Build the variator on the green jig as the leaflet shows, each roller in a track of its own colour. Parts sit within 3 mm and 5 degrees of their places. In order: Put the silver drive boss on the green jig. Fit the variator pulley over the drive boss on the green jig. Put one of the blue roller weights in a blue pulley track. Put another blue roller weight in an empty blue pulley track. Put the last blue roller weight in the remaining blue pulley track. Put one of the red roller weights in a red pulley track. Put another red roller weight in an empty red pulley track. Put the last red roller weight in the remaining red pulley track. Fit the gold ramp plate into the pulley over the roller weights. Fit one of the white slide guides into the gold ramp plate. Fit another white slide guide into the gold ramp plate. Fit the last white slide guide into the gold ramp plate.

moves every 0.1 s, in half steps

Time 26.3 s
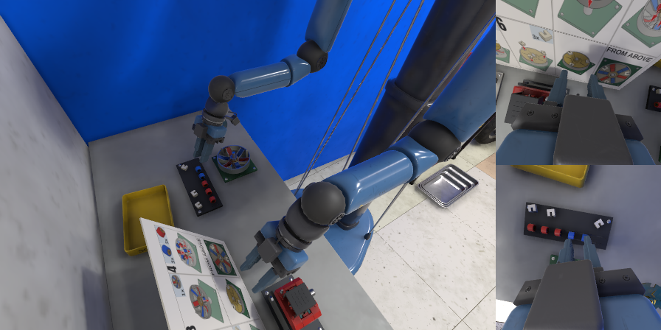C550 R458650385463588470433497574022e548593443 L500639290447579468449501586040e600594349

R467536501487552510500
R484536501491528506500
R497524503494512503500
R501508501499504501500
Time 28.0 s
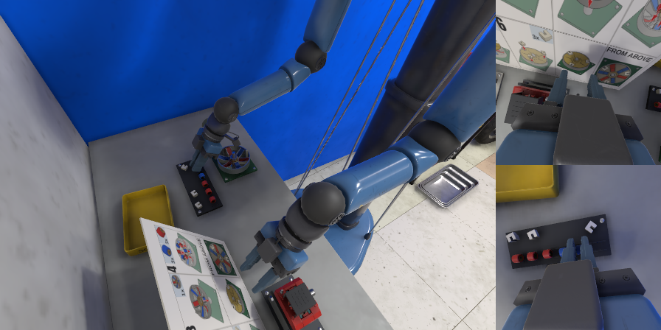C550 R453661384451584475455500589013e547592442 L500639290447579468449501586040e600594349

R503452503500510497500
R520434512501524496500
R541432522502540493500
R566454533502546493500
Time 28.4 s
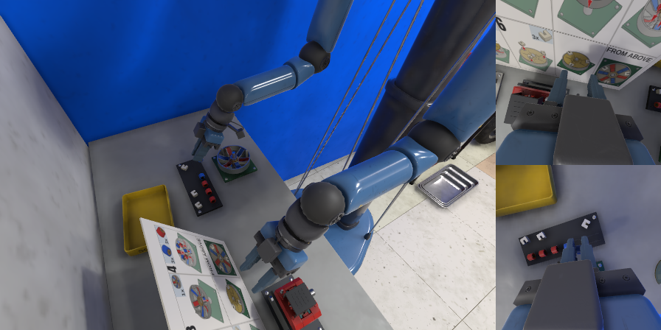C550 R458648387450585484471501596013e551593443 L500639290447579468449501586040e600594349

R584484541501546496500
R583510539501542499500
R569524533501536499500
R541534519501520499500
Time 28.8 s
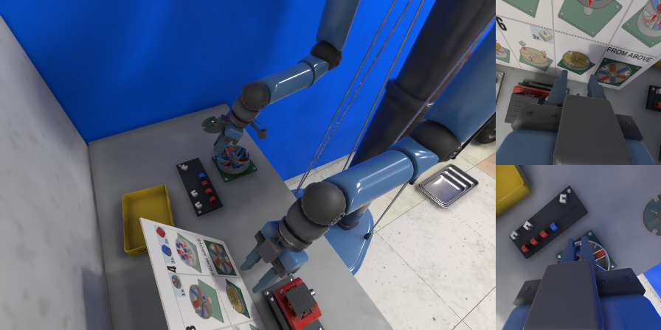C550 R474648395450586501502501600013e561595450 L500639290447579468449501586040e600594349

R515536507
R501524501
hold
hold
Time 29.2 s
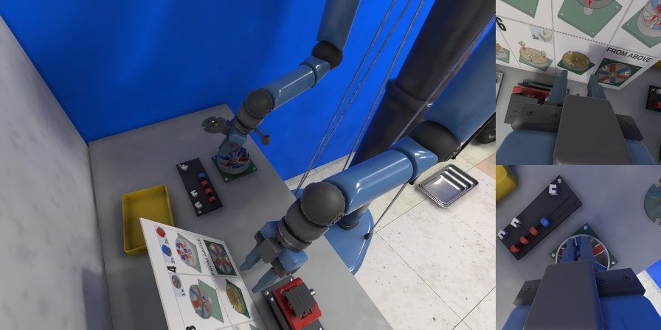C550 R476653396450587502505500600013e562595450 L500639290447579468449501586040e600594349

hold
hold
R500500500
R500508500500504500500
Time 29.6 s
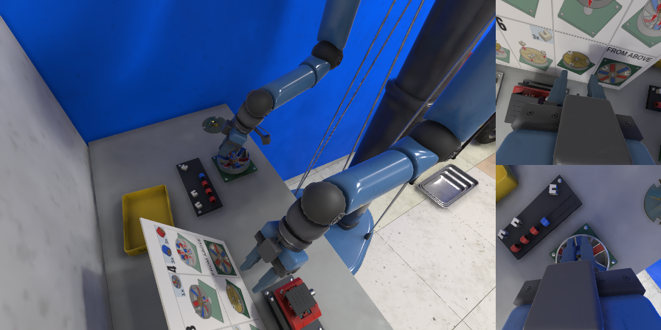C550 R476653396450587502505500600013e562595450 L500639290447579468449501586040e600594349

R501520501500508500500
R500524500500508500500
R500520500
R501512499500500500510
